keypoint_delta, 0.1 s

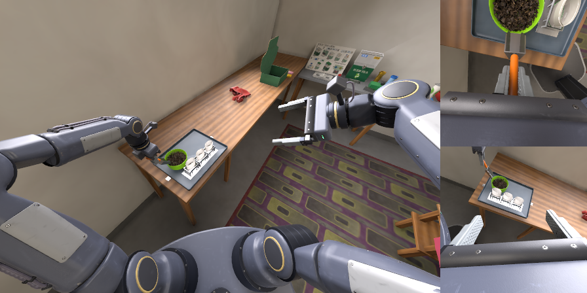R 185 284 337, -69 59 42, 27 -33 90, 110. L -290 549 387, 5 100 7, 89 -1 -46, 13. Base. Camera 719, 1 76 66, 100 -2 0

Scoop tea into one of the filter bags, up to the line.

R500500501500501500500501500 L512521522483500501506500489 B500500500
